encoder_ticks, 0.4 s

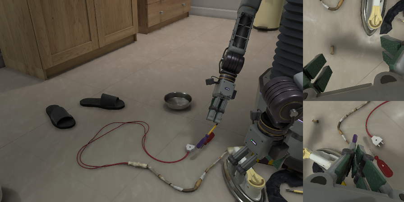R joints -4 35 -44 82 7 -18 81, 438 -205 162, 56 28 -78, -32 -79 -52, 4. L joints 42 19 -65 51 61 -63 -68, 600 135 245, -2 -18 -98, -100 8 0, 112. Torso joints 17. Camera 1084 489 756, -41 -77 -49, -88 48 -2
2005,2451,1543,2980,2128,1845,2971,4,2530,2259,1303,2632,2738,1330,1273,112,17

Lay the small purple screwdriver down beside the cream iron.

2045,2440,1492,2937,2048,1864,2879,0,2530,2259,1303,2632,2738,1330,1273,112,17
